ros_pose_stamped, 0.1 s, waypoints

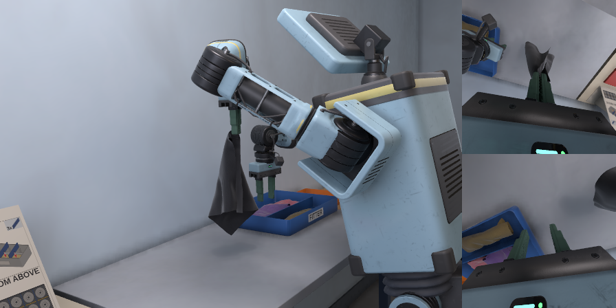R 463 -96 153, 2 -1 -100, 17 98 0, 43. L 439 88 397, 0 -1 -100, -11 99 -1, 3. Base. Camera -451 1272 534, 60 -78 -14, -80 -60 -5
right_pose: {position: {x: 0.4633, y: -0.0960, z: 0.1526}, orientation: {x: 0.087, y: 0.996, z: -0.002, w: 0.009}}
right_gripper: {position: 0.0432}
left_pose: {position: {x: 0.4385, y: 0.0880, z: 0.3974}, orientation: {x: -0.054, y: 0.999, z: -0.003, w: 0.001}}
left_gripper: {position: 0.0029}
base: {forward: 0.0000, left: 0.0000, turn_left: 0.000}

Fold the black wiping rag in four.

right_pose: {position: {x: 0.4101, y: -0.0975, z: 0.1622}, orientation: {x: 0.031, y: 0.996, z: 0.003, w: 0.083}}
right_gripper: {position: 0.0402}
left_pose: {position: {x: 0.4483, y: 0.0824, z: 0.3980}, orientation: {x: -0.093, y: 0.996, z: -0.003, w: 0.001}}
left_gripper: {position: 0.0059}
